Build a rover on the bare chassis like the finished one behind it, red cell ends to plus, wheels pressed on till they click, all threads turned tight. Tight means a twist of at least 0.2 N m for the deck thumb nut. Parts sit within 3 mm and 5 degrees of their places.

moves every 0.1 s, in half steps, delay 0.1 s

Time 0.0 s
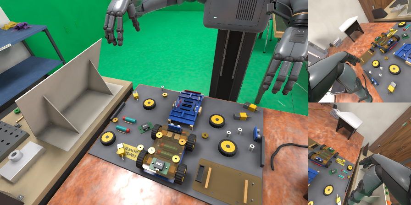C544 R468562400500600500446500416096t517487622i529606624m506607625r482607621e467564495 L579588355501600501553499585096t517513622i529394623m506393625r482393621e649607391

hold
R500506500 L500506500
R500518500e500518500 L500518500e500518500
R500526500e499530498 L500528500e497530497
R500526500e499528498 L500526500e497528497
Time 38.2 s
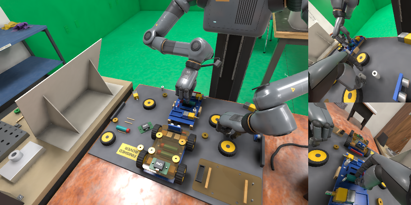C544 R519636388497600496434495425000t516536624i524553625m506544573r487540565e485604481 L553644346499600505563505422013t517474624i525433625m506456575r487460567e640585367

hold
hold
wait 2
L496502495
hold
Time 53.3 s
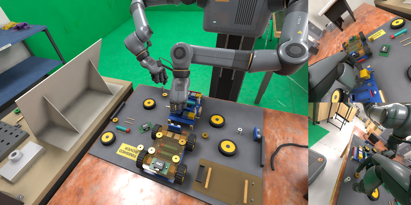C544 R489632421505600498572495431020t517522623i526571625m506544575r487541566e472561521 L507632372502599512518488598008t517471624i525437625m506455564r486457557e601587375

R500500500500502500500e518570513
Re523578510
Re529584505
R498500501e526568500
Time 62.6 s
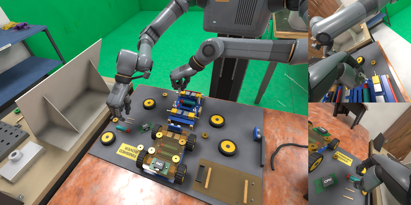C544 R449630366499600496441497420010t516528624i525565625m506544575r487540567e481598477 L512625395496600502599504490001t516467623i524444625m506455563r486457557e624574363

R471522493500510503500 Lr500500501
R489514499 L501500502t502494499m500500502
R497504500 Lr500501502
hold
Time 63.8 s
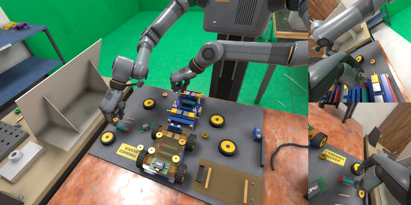C544 R443634365498600496434496425010t516528624i525565625m506544575r487540567e482597472 L512628395496600502599504490002t517468624i524443625m506455565r487458559e624576364

hold
R503512497t500498500i500502500 L500514500e500500500
R508526494t500496500i500504500 L500528500
R511540491 L500536500
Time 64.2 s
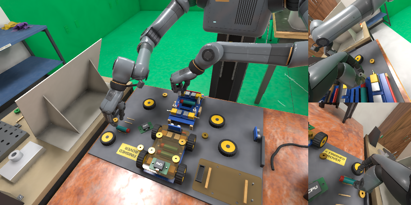C544 R444636365498600496434496425012t516527624i525566625m506544575r487540567e483598472 L512630395496600502599504490002t517467624i524443625m506455565r487458559e624576364

R511546491 L500536500
R506540495 L500526500
R502528499 L500516500
hold
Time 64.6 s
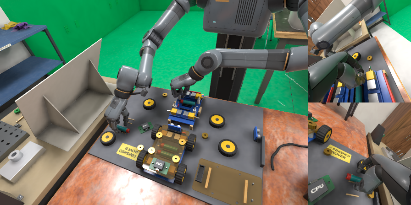C544 R445644363498600496434496425016t516524624i526569625m506544575r487540567e485600471 L512637395496600502599504490002t517467624i524443625m506455565r487458559e624580365

R501502502
hold
R500500500
Rt501505500i500497500
Rt501508500i500495500
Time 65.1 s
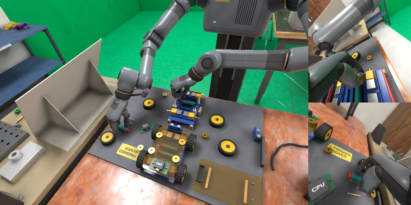C544 R445645363498600496434496425016t516524624i526569625m506544575r487540567e486601471 L512637395496600502599504490002t517467624i524443625m506455565r487458559e624580365

R500500500i499495500
Rt500506500i500494500
Rt500500499i500494500
Ri500494500
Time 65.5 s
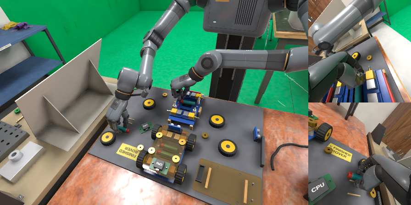C544 R445645363498600496434496425007t517530624i525564625m506544575r487540567e486601471 L512637395496600502599504490002t517467624i524443625m506455565r487458559e624580365

R500500500t500503499i500498499
Rt501510498i500494498m500500499r500500499
Rt501512497i500493497m500500497r500500497
Rt501511497i499491497
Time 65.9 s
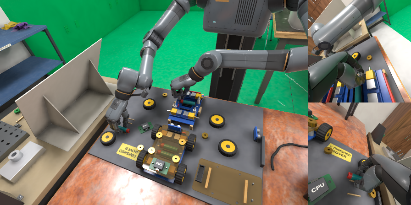C544 R445645363498600496434496425005t517531623i525561625m506544575r487540567e486601471 L512637395496600502599504490002t517467624i524443625m506455565r487458559e624580365

Rt501511497i499490496m500500497r500500497
Rt502511497i499489496m500500497r500500497
Rt503512497i499488496m500500497r500500497
Rt503513496i499487495m500500497r500500497 Lt501495499i500505499
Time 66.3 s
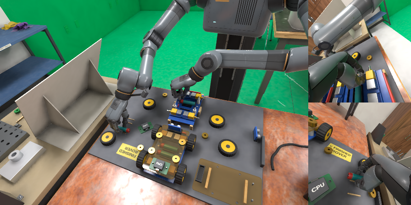C544 R445645363498600496434496425003t515533623i525561625m506544571r487541563e486601471 L512637395496600502599504490002t517467624i524443625m506455565r487458559e624580365

Rt504514496i499486495m500500497r500500497 L500502500t500498500i500502500
R500496500t504515495i499485494m500500497 Lt500501500i500499500
R506486501500496500500 Lt500501500
R512472503500488500500m500500497r500501498 Lt500502500i500498500
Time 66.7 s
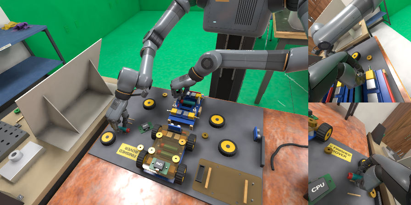C544 R445645363498600496434496425003t516533623i525560625m506544567r487541559e486601471 L512637395496600502599504490003t516468624i524443626m506455565r487458559e624580365

R536460510499464498500 Lt500503500i500497500
R560450514499440498500 L501498502t501506500i501493500m500500502r500500501
R572450519500422497500m500501499r500501499 L502484499t501504499m500501505r500501504
R577452520500408497500 L502470490500496500500t500501500m500500506r500501505
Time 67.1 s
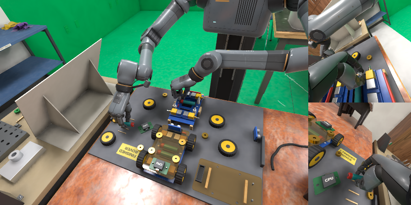C544 R453637365499600495455496411002t516533623i525560625m506544564r487541557e482599476 L512637395496600502599504490008t516471624i525439626m506455566r487458559e624580365

R578456517500400497500 L510460461500488500500m500500506r500501505
R574458515502398496500 L518458429502480499500t500499500m500500505r500501504
R571462515503398497500 L525462403500470497500r500500503
R571466515502398496500 L526470389499460498500r500500502
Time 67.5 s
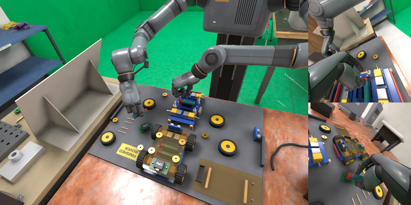C544 R469628369503600497523497403003t516533623i525560625m506545564r486542557e476591479 L514630387496600502600504499011t517473624i525435626m506456573r487460565e628576363

R572470514502396496500 L528478382499454498500i500500499e537482496
R572472514503396497500 L530484381499452498500e529486497
R574474515504398499500 L530488381500450497500e522488498
R575478517504398499500 L529492382500448497500
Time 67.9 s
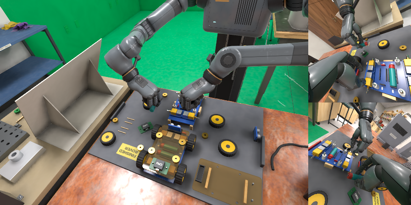C544 R484622372505600502584497445003t516533623i525560625m506545564r486542557e477585467 L521624362497600501595502531010t517472624i525435625m506456574r487460566e636572363

R581482517504398499500 L527496381499446498500
R583490518504398499500e526454430 L529500382499446498500
R587504520503400500500e518434437 L529504382500450497500
R587520520504406502500e523432443 L529508382500452497500
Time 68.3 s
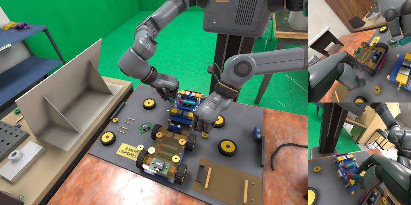C544 R501618376502600506598497518003t516533623i525560625m506545564r486542557e482578451 L527624336499600500575501566010t517472624i525435625m506456574r487460566e637572362

R573548518504420502500e530450448 L529516382499456498500
R550566514503438500500e533478455 L528524385499460498500
R525558508500464500500 L522538400499470498500
R510540502500486500500 L516544421499480498500
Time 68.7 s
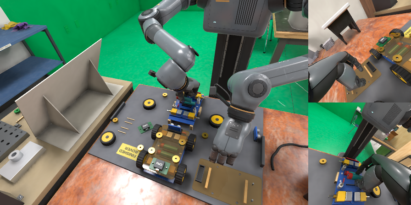C544 R516627380496600508571497570003t516533623i525560625m506545564r486542557e488568440 L534627311500600501549499587010t517472624i525435625m506456574r487460566e632572362

R501520502 L509542454
L503532482
L502518496
R501500502
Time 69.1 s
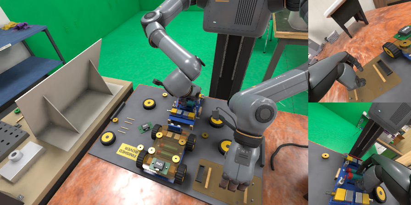C544 R517633380496600507567497574003t516533623i525560625m506545564r486542557e490570439 L537635299501600501541499591010t517472624i525435625m506456574r487460566e627576363

R501500502t505515496i499484494r500501500
hold
hold
R499500498500506500500
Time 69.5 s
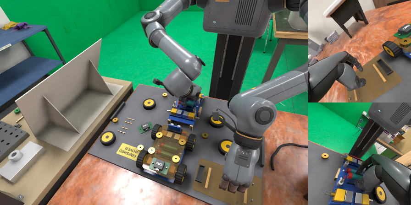C544 R517633380496600507567497574003t516533623i525560625m506545564r486543557e490570439 L537636299501600501542499591010t517472624i525435625m506456574r487460566e627576363

R499504498498512501500
R497508500
R498510501
R500510500
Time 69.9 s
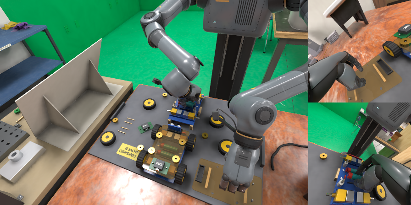C544 R517634380496600507571498571003t517533624i525560625m506545564r486543557e489570440 L537636299501600500542499591010t517472624i525435625m506456574r487460566e627576363

R502508499
R504504499
R506500498499500498500
R503502500498500494500
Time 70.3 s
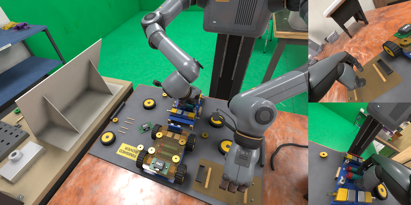C544 R517635380496600507571498571003t517533624i525560625m506545564r486543557e490571440 L537636299501600501542499591010t517472624i525435625m506456574r487460566e627576363

R498506501495500491500
R498506501495500491500
R498504501498500494500
hold
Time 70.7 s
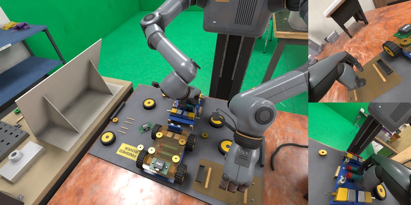C544 R517636380501600504571496571003t517533624i525560625m506545564r486543557e489572441 L537636299501600500542499591010t517472624i525435625m506456574r487460566e627576363

R498502501499500498500
hold
hold
R500504500t503512497i499488496
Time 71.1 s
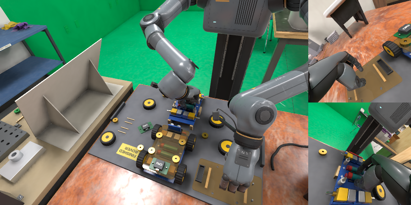C544 R517636380503600503571496571003t517533624i525560625m506545564r486543557e488573442 L537636299501600500542499591010t517472624i525435625m506456574r487460566e627576363

Rt501504499i500496499
Rt500499500i500501500
Rt500499500i500501500
Rt500498500i500502500
R500500500t500498500i500502500
R501490502t500497500i500503500
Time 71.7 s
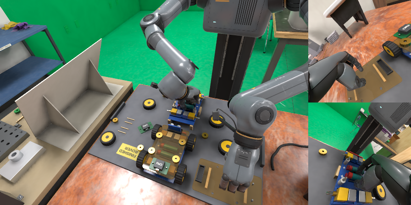C544 R517637380503600504571496571006t516531624i525562625m506545564r486543557e488573442 L537636299501600500542499591010t517472624i525435625m506456574r487460566e627576363

R501480502i500504500
R500476503t500498500i500502500m500499502r500499502
R501480502m500500506r500498505
R501488502m500499507r500497507
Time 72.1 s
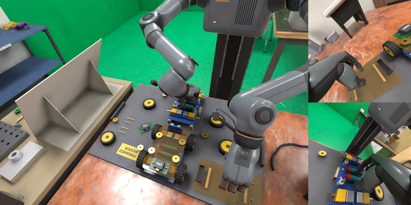C544 R517634380503600504571496571011t516528624i525565625m506545564r486543557e487572442 L537636299501600501542499591010t517472624i525435625m506456574r487460566e627576363

Rm500499507r500498507
Rm500500505
Rm500500504r500500503
hold
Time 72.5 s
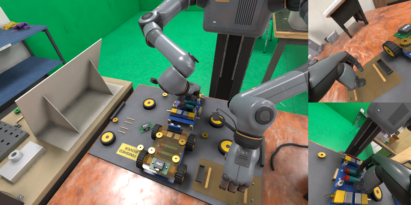C544 R518632380503600503571496571010t516528624i525565625m506543572r487540565e487571443 L537636299501600501542499591010t517472624i525435625m506456574r487460566e627576363

Lt499507501i501490501m500499505r500500501
Lt499528501i503468498m500488524r500498515
Lt499548494i505453491m500454539r499474541
Lt501554484i505450484m500422529r495438545
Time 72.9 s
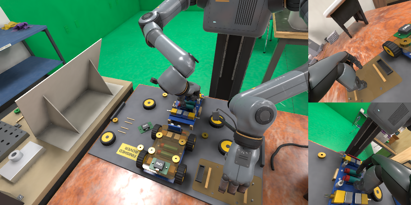C544 R518632380503600504571496571011t516528624i525565625m506543575r487540566e487571443 L537636299501600500542499591038t516488625i527415625m506452589r487460575e627576363

Lt501540483i504466485m500425509r493413521
Lt501521487i502480488
Lt500508493i501492494m500482493
Lm500495497r499489494
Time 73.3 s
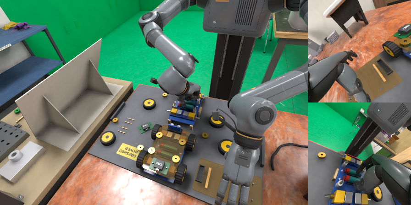C544 R518632380503600504571496571011t516528624i525565625m506543575r487540566e487571443 L537636299501600501542499591096t517535609i532372608m506372609r480375608e627576363

hold
hold
hold
R500500500t501504500i500498500 L501512502t500499501i500503503m500503503r500504503
R500502500t501506500i500496500 L501526502t500495505i499509507m500508507r501510508
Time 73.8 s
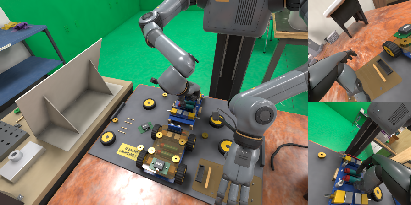C544 R518632380503600504571496571011t516528624i525565625m506543575r487540566e487571443 L537636299501600500542499591096t517536608i532370606m506369607r479369604e627576363

R500504500i499496500 L500540500t500490508i499512510m500512510r501513510
R500506500t500505500i500495500 L499546498i499505504m500508506r501506504e489514506
R500508500t500505500i500495500 L500540500500498500500i499505504m500506504r500505503
R500510500t500505500i500495500 L501526502i500503502
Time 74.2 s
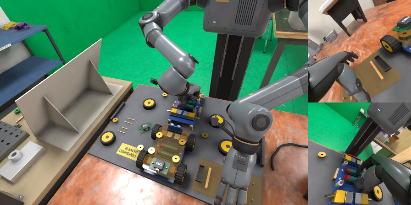C544 R518633380503600504571496571003t517533624i525561625m506543575r487540566e487572442 L537644299501600501542499591096t517528614i531380615m506379616r481380613e626579365

R500514500t500505500i500495500e502498499 L501512502
R501516502t500500499i500495500 Lt500499501
R501520502t500502500i500498500 Lt500501499i500502501
R501522502t501508497i500494497m500500499r500500499 Lt500497502i500504502m500502501
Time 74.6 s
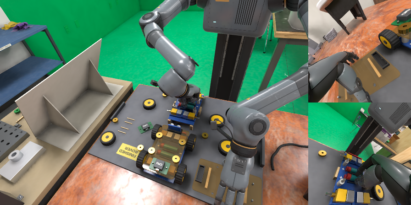C544 R517635380502600503571496571000t517537624i524556625m506543575r487540566e488571442 L537647299501600501541499591096t517526616i530383617m506382618r481382614e625580365

R500522500m500500497r500500498 Lt500496502i500505502m500503501
R501524502r500500497 Lt500500499i500499500m500499500
R501520502m500500497 Lt500499500i500501500m500501500
Rm500500498r500501498 L499502498t500493503i500503501m500502501
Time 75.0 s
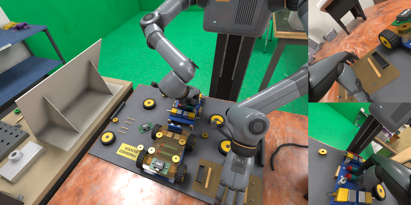C544 R517637380502600503571496571000t516537623i524556624m506544572r487540564e488572442 L537647299501600500541499591096t517523618i530386618m506384618r481382614e625580365

Lt500501500i500498499m500499500
Lt500502499
Lt500505497
Lt500502498
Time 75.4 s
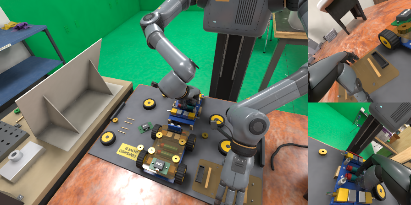C544 R517637380502600503571496571000t516537623i524556624m506544570r487541563e488572442 L537647300501600500541499591096t517522618i530385618m506383619r481382614e625580365

hold
Lt500501500
L497502497
hold
L497502497
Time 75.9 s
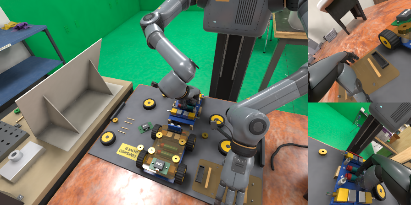C544 R517637380502600503571496571000t516537623i524556624m506544570r487541563e488572442 L537647299501600500541499591096t517524616i530383617m506382618r481382614e625580365

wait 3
Lt500495502i499506504m500506504r500504503
Lt500490505i499511507m500512507r501510506
Lt500489505i499513507m500513506r501511506
Lt500497502i499507504m500506503r501511504
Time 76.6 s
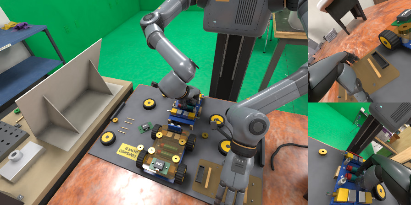C544 R517637380502600503571496571000t516537623i524556624m506544570r487541563e488572442 L537647299500600500541500591096t517520619i530389621m506388623r482388618e624580365

Lt500507496i500502500m500506501r500503502
Lt500490504i500505502m500502500r500504501
Lt501484506i500505502
Lt501482507r500501500
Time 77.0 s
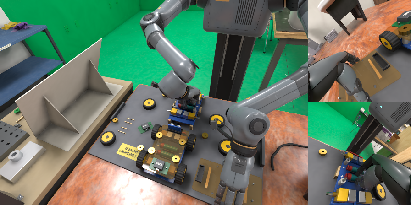C544 R517637380502600503571496571000t516537623i524556624m506544570r487541563e488572442 L537646299500600500541500591096t516523618i529391622m506391624r482395621e624580365

Lt501485505r500501500
Lt501486505m500504501
Lr500503501
hold
Lt501487505i499507503r500504501
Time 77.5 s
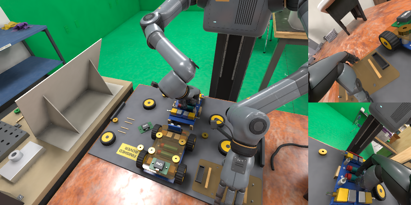C544 R517637380502600503571497571000t516537623i524556624m506544570r487541563e488572442 L537646299500600500541500591096t517519619i530390622m506390624r482394621e625580365

R501512502t501504499i500497499 L500504497
R501496502t500501500i500499500 L500494497t501484505m500504501r500503501
R494470502502506499500t500499500i500501500 L500474500500502500500
R486438501500516497500t500498500i500502500 L500448503500508500500
R460430501497536497500t500493500i501507500m500500501r500500501 L499426511499514498500t500487504i499508503m500502500r500505501
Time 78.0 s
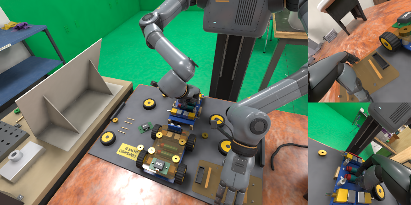C544 R517634380503600504572496569000t516537623i524555624m506544570r487541563e487572443 L536644299500600501542499591096t517517620i529390622m506393625r482393621e626579365

R430450502495562497500t500488500i501512500m500500503r500499503e448476560 L496418524499522498500
R409476501493582495500t501484500i502516501e441482580 L492422537500530500500
R408490500492588493500t500485500i501515501m500500503r500499503 L487436551500536500500
R414496502492592496500t500490500 L486446562500538500500e535468495
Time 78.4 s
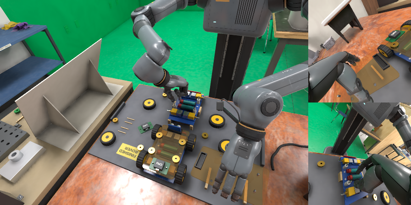C544 R504623380505600499594496534013t516526623i525567624m506543573r487540565e477567455 L536628303501600500555499583096t517517620i529390622m506394624r482394621e632572362

R422496501490592498500r500500501 L488456571501540502500e526470494
R426498500490592500500 L488468574503542500500t499487504r501506502
R429502501490592503500 L485478577502542499500
R430504500490594503500e484470592 L483486578500544500500
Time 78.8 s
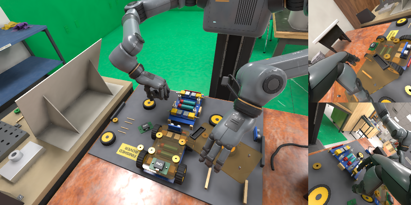C544 R486622380503599489594494467027t516517623i526576625m506543574r487540566e468565476 L533619318501600500578499563096t517517620i529391622m506394624r482394621e638567361

R430506500491594505500 L485490577500544500500
R433508500492590506500 L488494574501542502500r501504501
R439508498493582508500 L488498568501540502500
R445506495493576508500 L489502563502536499500
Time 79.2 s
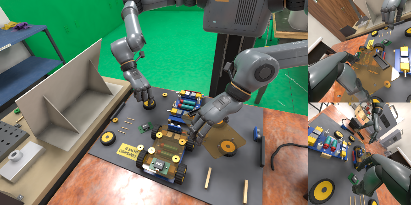C544 R470623380490599486551493414027t516516623i526576625m506543574r487540567e466559492 L529616335500600500594500535096t517518620i529391622m506394624r482394621e640565362

R441508494495578509500 L486504565502536499500
R434512494495582509500 L484506569502540499500
R424514495496584511500 L485508574500540500500
R415518494499586511500 L485510577500540500500
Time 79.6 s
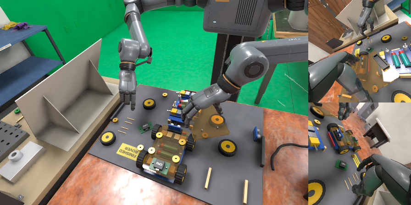C544 R456625379479597493496492400027t516516623i526576625m506543574r487540567e466563494 L526617349501600500600499506096t517518620i529391622m506394624r482394621e639565361

R413522493502578512500 L484516579502540499500
R417526492502562509500 L483518581503538500500
R439526495501538507500 L484522579501534502500e474508500
R465524498 L485526581500530500500
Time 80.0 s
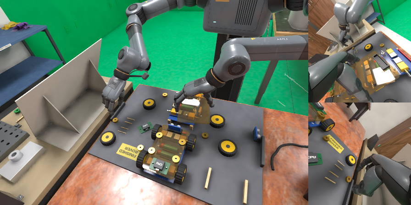C544 R438630378473596507444491417027t516516623i526576625m506543574r487540567e468572485 L522621366501600500597499477096t517518620i529391622m506394624r482394621e634568361

R484516500 L486528575500524500500
R496506501501500502500 L487530564500516500500
L493528542
R502500499 L498520522
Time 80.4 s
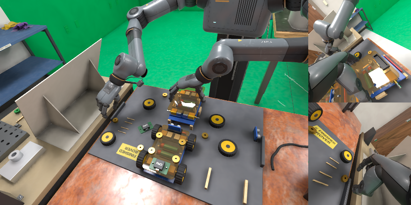C544 R433633378472596509439490421027t516516623i526576625m506543574r487540567e469575482 L519627382501600500591499459096t517518620i529391622m506394624r482394621e629571362

L499512508i500507502r501506502
L500502503
hold
Lt499488503i500506502r501505501
